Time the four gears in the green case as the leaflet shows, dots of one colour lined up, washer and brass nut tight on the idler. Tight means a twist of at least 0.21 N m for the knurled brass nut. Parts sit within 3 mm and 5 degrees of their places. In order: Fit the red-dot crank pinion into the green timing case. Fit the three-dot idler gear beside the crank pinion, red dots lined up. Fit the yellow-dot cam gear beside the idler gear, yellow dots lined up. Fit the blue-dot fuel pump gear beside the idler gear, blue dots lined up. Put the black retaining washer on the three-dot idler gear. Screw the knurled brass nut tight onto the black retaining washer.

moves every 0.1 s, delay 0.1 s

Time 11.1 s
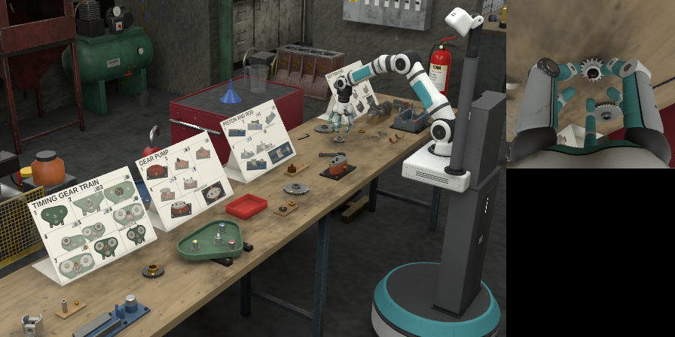C524 R617797999499600502436498577059t500462647i536488647m522530647r478530647l465489647e677690963

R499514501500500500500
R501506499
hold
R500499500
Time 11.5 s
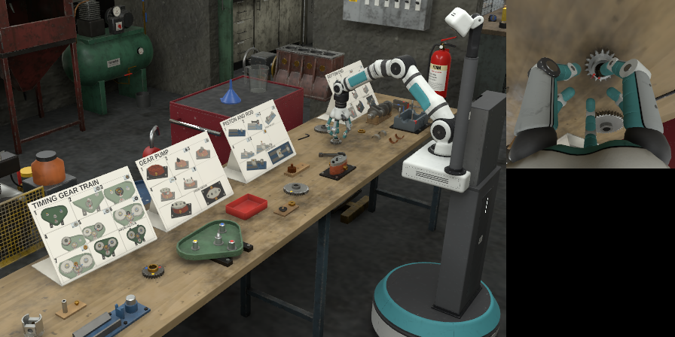C524 R615804999500600500436500577059t500462647i536488647m522530647r478530647l465489647e674695967

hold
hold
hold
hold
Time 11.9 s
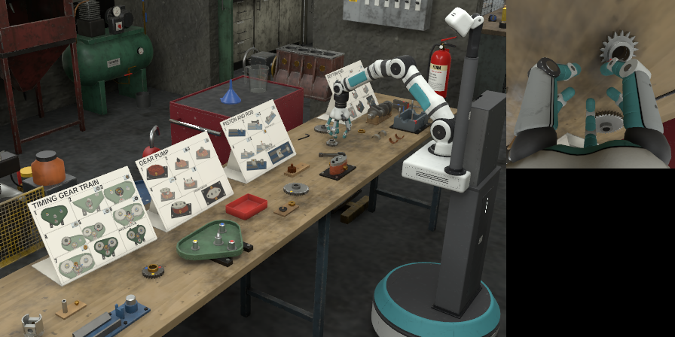C524 R615804999500600500436500577059t500462647i536488647m522530647r478530647l465489647e674695967

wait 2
R501488499500499500500
R498478496500498500500
R489476485500497500500
R481484474500495500500
